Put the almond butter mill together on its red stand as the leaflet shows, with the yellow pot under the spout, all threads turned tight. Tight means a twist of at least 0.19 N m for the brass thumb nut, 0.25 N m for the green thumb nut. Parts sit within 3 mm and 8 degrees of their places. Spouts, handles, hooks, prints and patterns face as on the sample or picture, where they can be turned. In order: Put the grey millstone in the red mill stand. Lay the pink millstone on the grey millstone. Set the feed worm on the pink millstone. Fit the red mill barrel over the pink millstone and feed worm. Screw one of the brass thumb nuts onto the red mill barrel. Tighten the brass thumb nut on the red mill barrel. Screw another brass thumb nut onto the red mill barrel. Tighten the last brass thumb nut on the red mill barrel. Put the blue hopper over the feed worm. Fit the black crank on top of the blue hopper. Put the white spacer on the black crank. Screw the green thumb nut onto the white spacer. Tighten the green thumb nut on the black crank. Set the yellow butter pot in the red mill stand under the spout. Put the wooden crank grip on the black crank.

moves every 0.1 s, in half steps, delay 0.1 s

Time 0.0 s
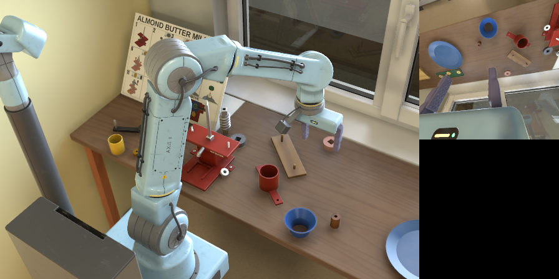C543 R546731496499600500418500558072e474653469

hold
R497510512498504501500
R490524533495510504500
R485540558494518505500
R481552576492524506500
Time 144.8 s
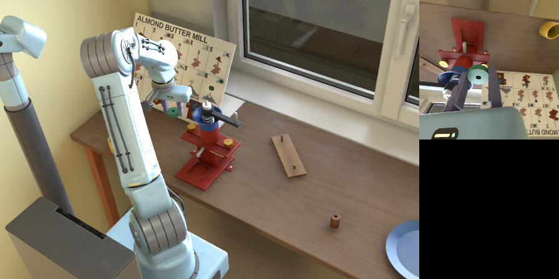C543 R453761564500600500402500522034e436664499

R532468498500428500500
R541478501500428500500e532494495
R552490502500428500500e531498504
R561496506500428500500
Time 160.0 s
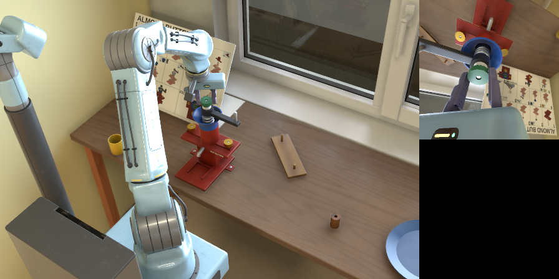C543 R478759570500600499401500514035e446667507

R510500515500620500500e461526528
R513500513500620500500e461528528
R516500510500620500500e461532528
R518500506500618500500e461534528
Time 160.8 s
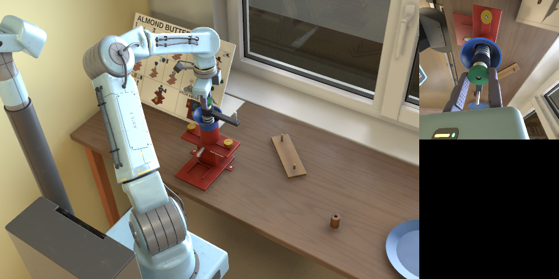C543 R483759574500600500535500594035e429680519

R513500487500618500500e460548527
R510500484499618498500e460552527
R506500482499618498500e461556525
R502500480500618500500e461560525
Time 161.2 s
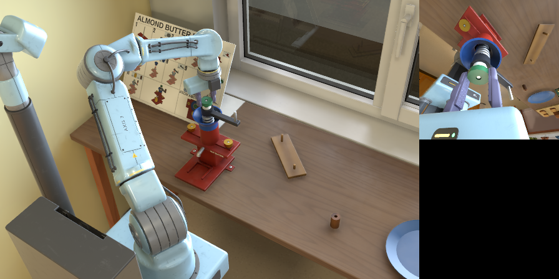C543 R486759571500600500595500532035e421690525

R498500481500616500500e463560524
R495500481500616500500e466564524
R492500483500614500500
R488500484500616500500
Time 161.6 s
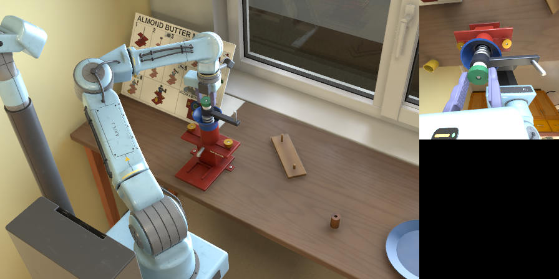C543 R485759568500600500584500446035e413704530

R484500490500616500500
R484498492500616500500
R486498496500582500500
R493498498500534500500
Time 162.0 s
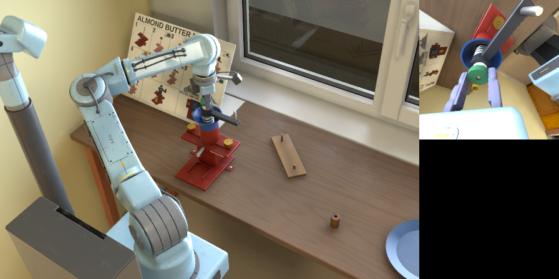C543 R482759566500600500516500401035e408719534

R497498500500508500500
hold
R500498500500498500518
R499498498500496500500
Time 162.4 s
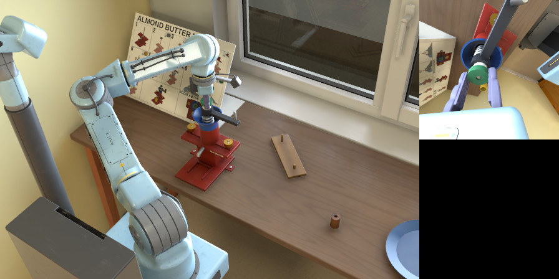C543 R482759566500600500508500400035e407722535

R500498497500494500500
R506500498500466500500
R513502500500428500500
R515500503500406500500
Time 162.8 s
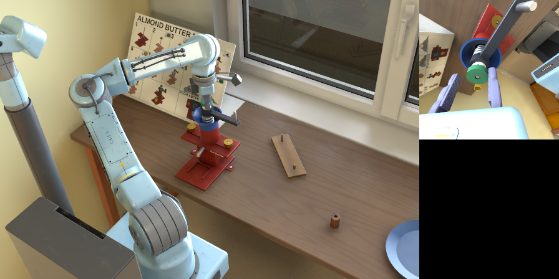C543 R483759565500600500526500404053e407719534

R515500509500402500500
R513500513500402500500
R511500514500402500500e526448485
R508498514500400500500e528450483
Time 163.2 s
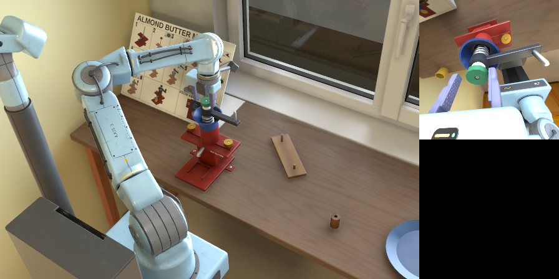C543 R486759567500600500585500447053e412706531

R505498516500402500500
R501498517500402500500
R498500517500404500460
R494500512500424500460
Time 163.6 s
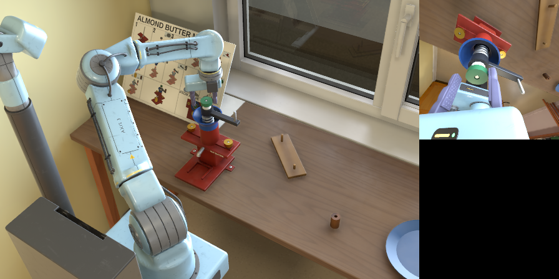C543 R487759571500600500598500519053e418695527

R494498505500458500460
R496500495500516500460
R501500489500574500490
R500500484500608500490e461556525
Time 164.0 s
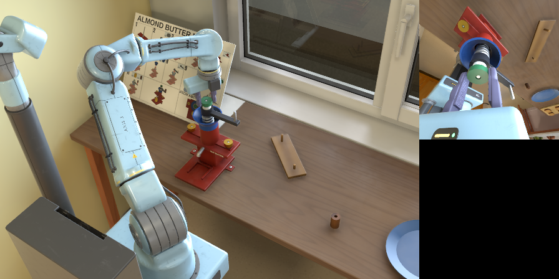C543 R486759571500600500595500531036e421691525

R498500481500616500490e458566528
R494500482500618500500
R490500485500618500500
R487500487500616500500
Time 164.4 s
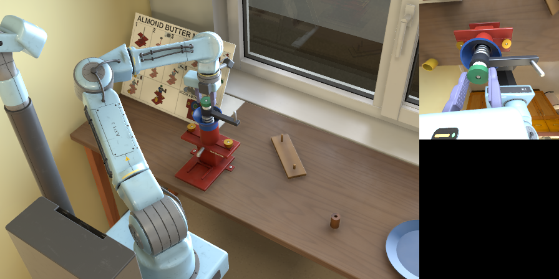C543 R485759568500600500585500448035e413703530

R487500490500614500500
R488500494500584500500
R493500498500540500500
R497500500500512500500
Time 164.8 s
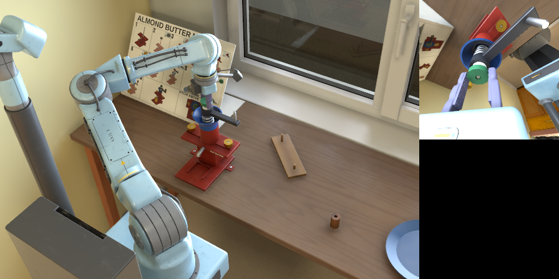C543 R483759566500600500535500406035e408716534

hold
R500500500500504500511
hold
hold
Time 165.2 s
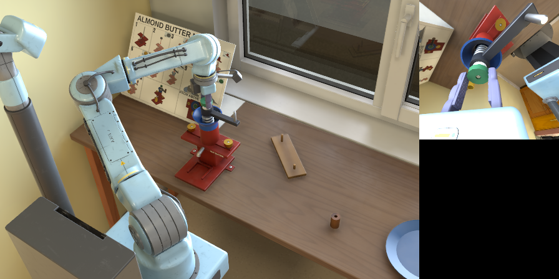C543 R483759566500600500533500406041e408717534

hold
hold
hold
R500478497
R496454495500496500500
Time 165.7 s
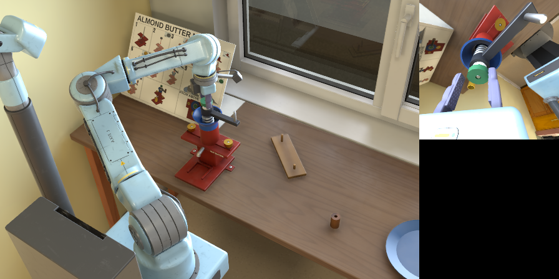C543 R483759566500600500532500405046e408717534

R471442502500484497500
R443448515503470495500
R428480521505462493500
R423514522502458493500
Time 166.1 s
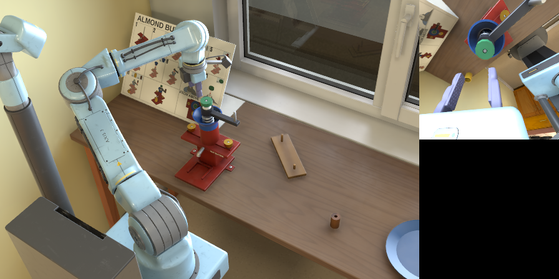C543 R475748568503600502547501412046e404709528

R425544524502458493500
R426558523505460493500
R429564523506460495500
R431566522505462496500
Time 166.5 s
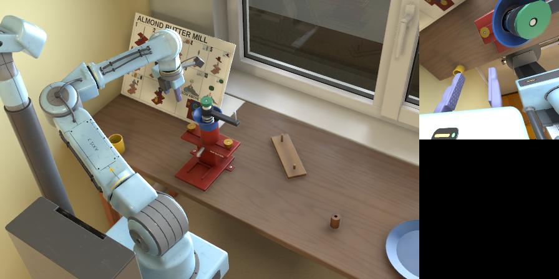C543 R458758573507600506572500430046e391715521

R431566522506462498500
R427566524508460497522e456556476
R427564524508460497500e457560475
R427566524506460498500e462556474
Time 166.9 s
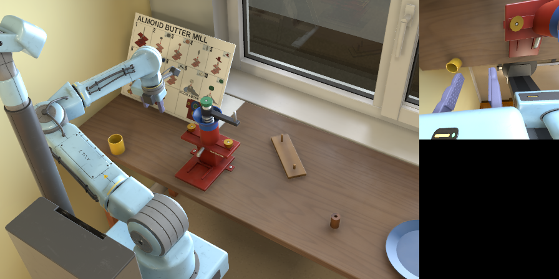C543 R443772578507599513589500455051e381726516

R427566524506462498500e466550473
R426566525509462498500
R423566525507460499500
R425564524507460499500
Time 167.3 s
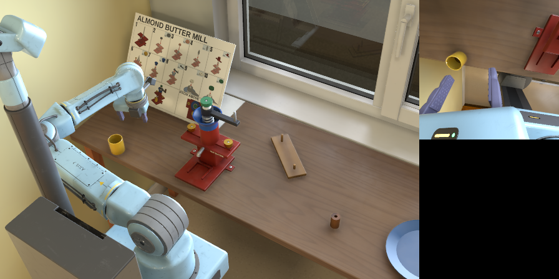C543 R427786583504598519598500483068e374738511

R426562525508462501500
R429558523507464502500
R445548518506472501500e490538487
R460532511504480499500e493534491
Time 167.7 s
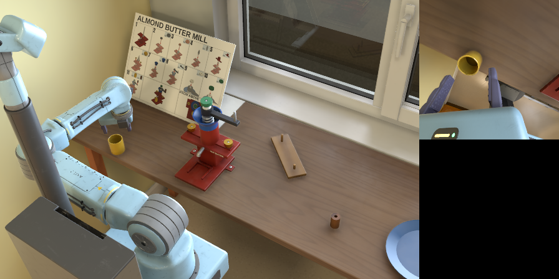C543 R411800589498597524599500511068e370747506

R479514506503490500500
R494504502
hold
hold
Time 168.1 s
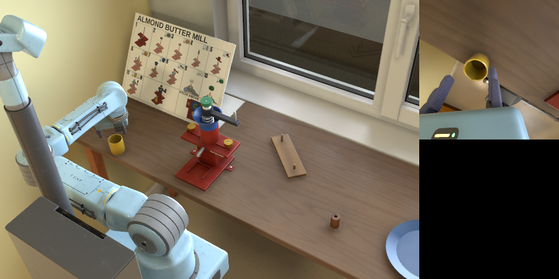C543 R407803590496597526599499517068e369751505

R500514500
R500528500
R498536501
R499536498
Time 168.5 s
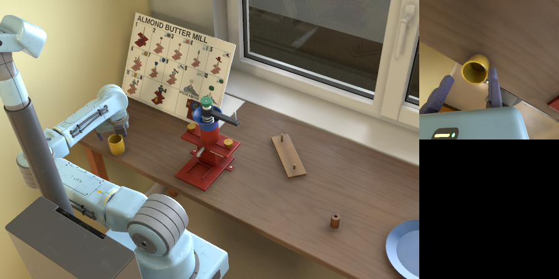C543 R407807590496597526599499517068e369753505

R496528498
R494520499
hold
R499502498
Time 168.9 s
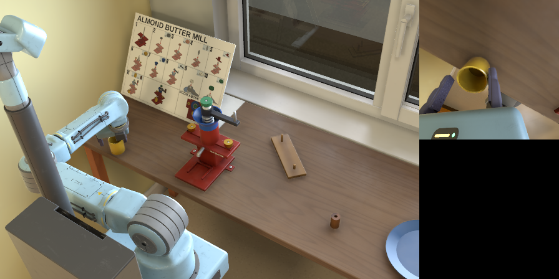C543 R406812590496597526599499517068e369758505

R499498498500500500460
R500500500500500500460
R501500502500500500460
R500500500500500500460
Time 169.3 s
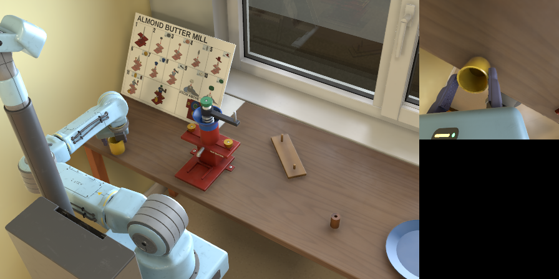C543 R406812590496597526599499517049e369758505

R500500500500500500490
R500500500500500500490
R500500500500500500490
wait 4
Re500490500
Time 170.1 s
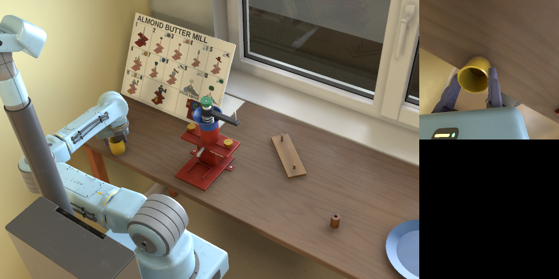C543 R406812590496597526599499517048e369758505

Re501466504
Re503444510
hold
hold
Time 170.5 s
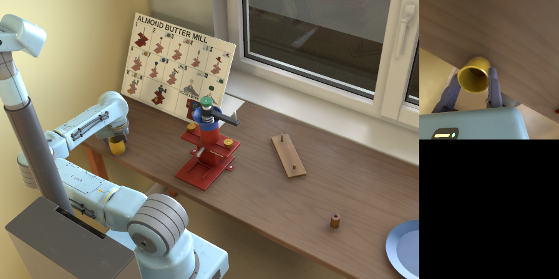C543 R406812590496597526599499517048e369753505

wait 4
R498498501
Re522378521
Re571270551
R497500500501498502500e590294549
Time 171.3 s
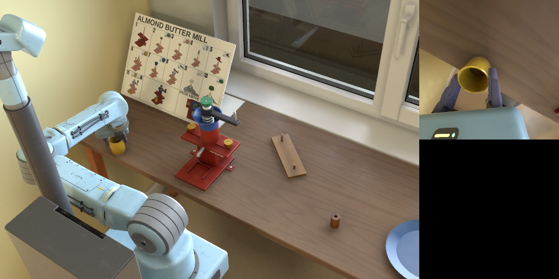C543 R407812590497597525599499517048e370745507

R492482496e578354531
R492460499e545408505
R510448480501508502500
R533462451500522500500
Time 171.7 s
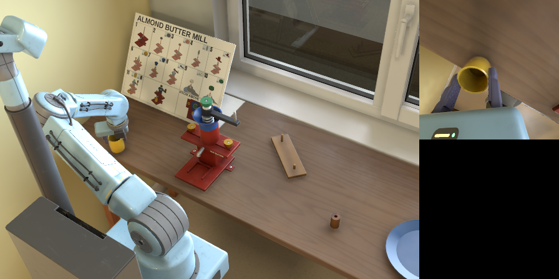C543 R406809589496597526598499518048e383714512

R550470428500530500500
R554478414498534501500
R560484412500536500500
R565486411500538500500
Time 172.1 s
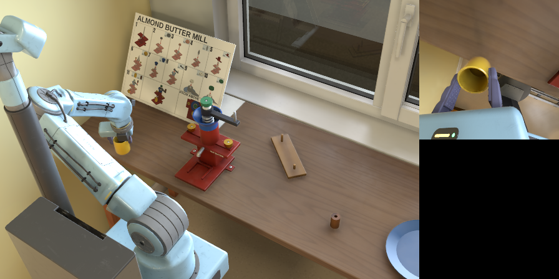C543 R416802575500597526600500498048e382704504

R571488416500540500500e496480472
R576494425499540498500
R583500434499540498500
R588506443500540500500
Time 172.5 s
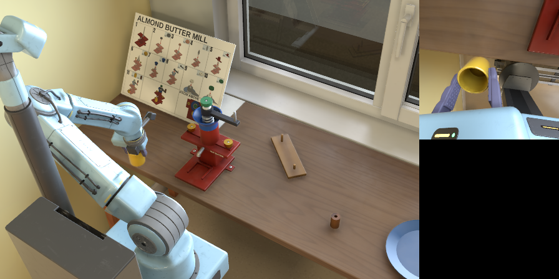C543 R431800557508596525595500469048e382699498

R592512453498540501500
R593516463498538501500
R596516470500538500500
R593518473500536500500e534532562
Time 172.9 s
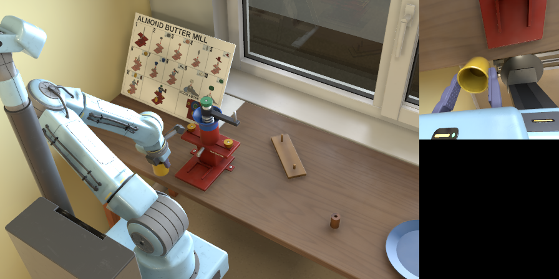C543 R450802546515597521581500442048e387700506

R578516477500530500500e531530555
R558510483499522498500e527520540
R533504490502512499500e519510524
R512502496502504499500
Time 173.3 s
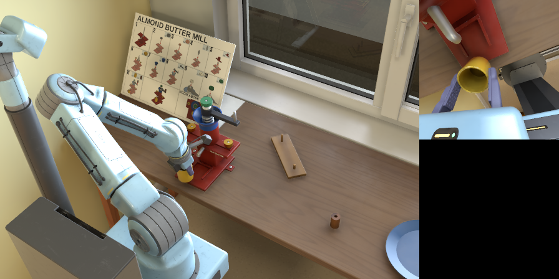C543 R467805541519597517566500425048e394706518

R502500499
hold
hold
R503506508
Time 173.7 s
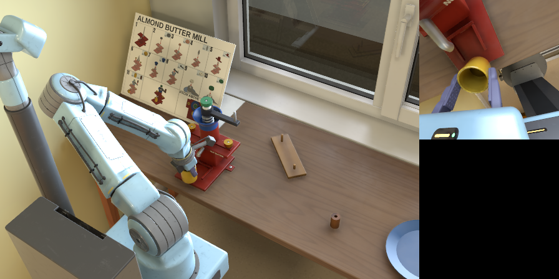C543 R469806540520596517565500424048e395707519

R510518515
R513520520
R513512520
R513504520
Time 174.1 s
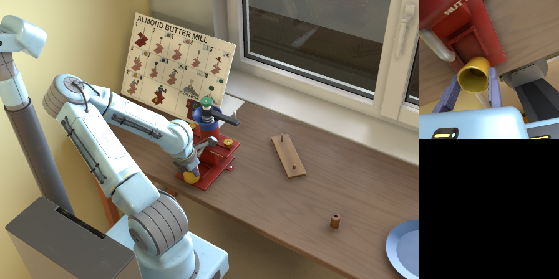C543 R471809543520596517564500424048e396710522

R513502520
R513500520
R513500520
R512500519
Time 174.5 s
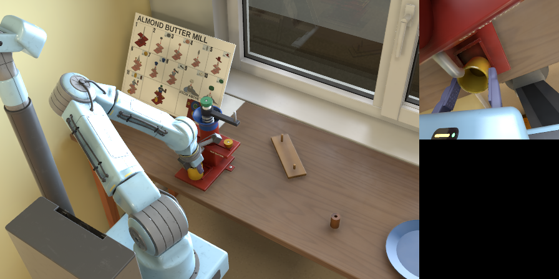C543 R474809548520596517565500424048e399711525

R511504517
R507504509
R504500505
hold
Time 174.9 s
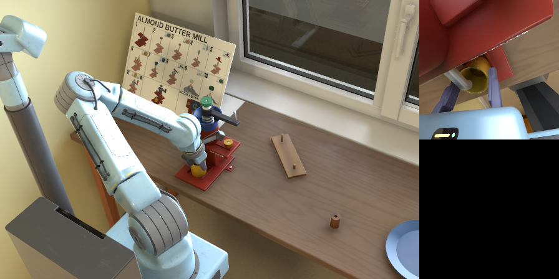C543 R476810551520596517565500424048e402712528

hold
R500500500500500500513
hold
hold
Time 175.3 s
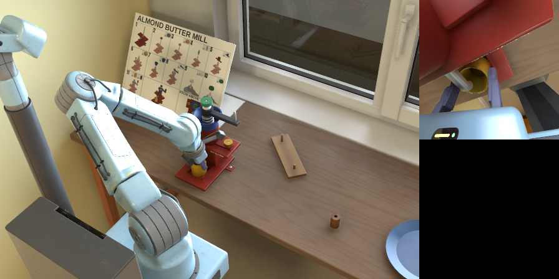C543 R476810551520596517565500424048e402712528

hold
hold
hold
R495480491
R491456482
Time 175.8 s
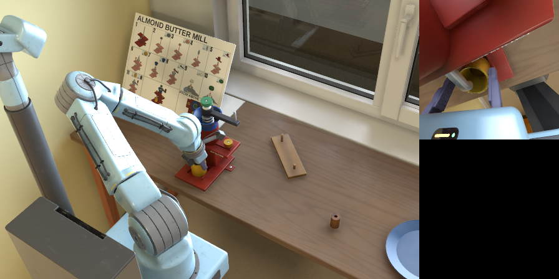C543 R476810551520596517565500424061e402712528

R485430474
R488422469498498501500
R516446452495494507500
R550478438493488508500
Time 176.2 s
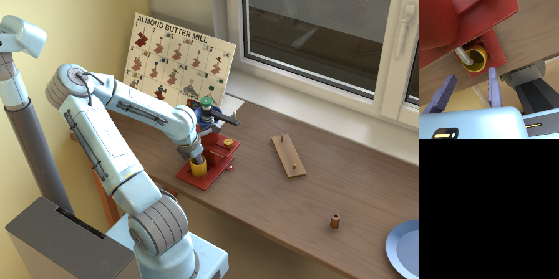C543 R474797546520597517565500424061e401698518

R573500437493480508500
R578508444496472508500e612480545
R581512457499464508500
R579514468502458506500
